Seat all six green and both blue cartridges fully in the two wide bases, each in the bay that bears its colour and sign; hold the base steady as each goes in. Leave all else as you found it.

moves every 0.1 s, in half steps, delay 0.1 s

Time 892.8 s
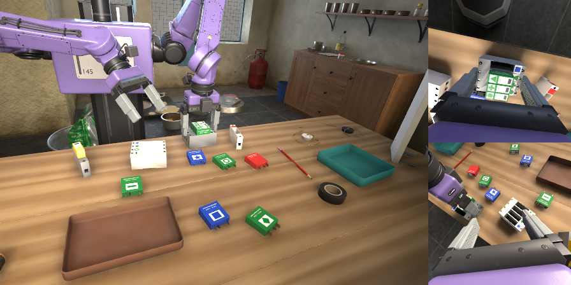C529 R462569407561574470456500410094e348520405 L496590426499600506596500527090e503481485

L503520503502620501500e552536507
L503520503502620501500e552538509
L503520503502620501500e551542511
L503520503502618501500e550542513
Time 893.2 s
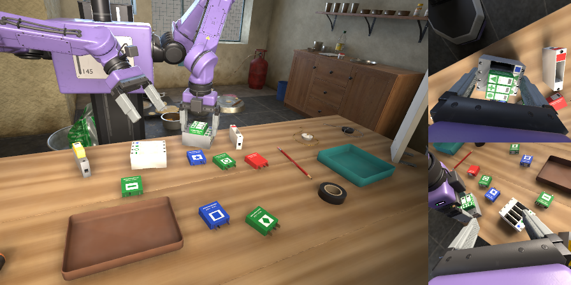C529 R462569407561574470456500410094e348520405 L496590425503600506593499464090e510486488

L503520503502614501500e549544512
L503520503502598501500e543540510
L504520501500580500500e535534508
L503520503500554500500e524526504
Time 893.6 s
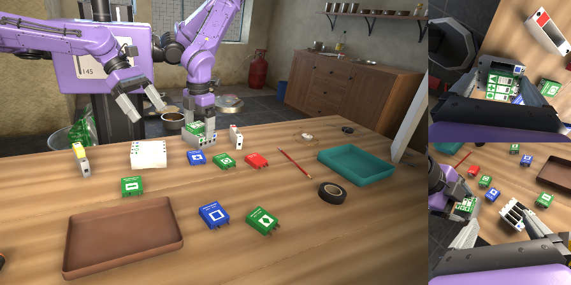C529 R462569407561574470456500410094e348520405 L496590426506600504558500418090e517491491

L503520503500534500500e516518501
Le509512499
L506518502502508501510
hold
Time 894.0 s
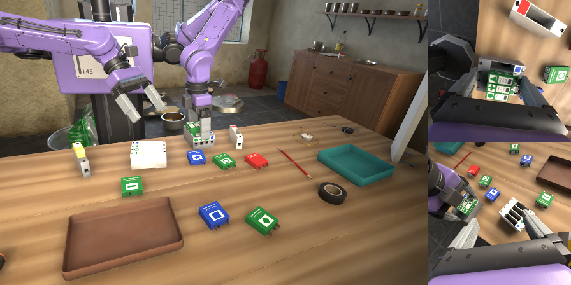C529 R462569407561574470456500410094e348520405 L495590426507600502542499409090e518492492

L504518501
hold
hold
hold
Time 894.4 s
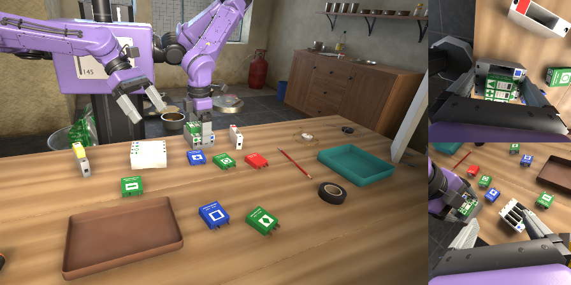C529 R463570407561574470456500410094e348520405 L496592426506600503541500409094e519493491

hold
hold
R499500496500486500500 L500478500
R498500493500468500500 L500454500
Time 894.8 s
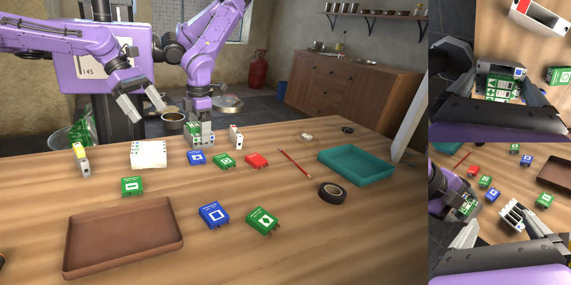C529 R463570407561574470456500410094e348520405 L496592426506600503541500409094e519493491

R497500484499440502500 L500424494498498499500
R495502477499416502500e460554488 L501412485497492501464e489480532
R495500471500402500500e474564489 L503426461496476507500
R495500471501396498500e499568489 L506452432493456514500
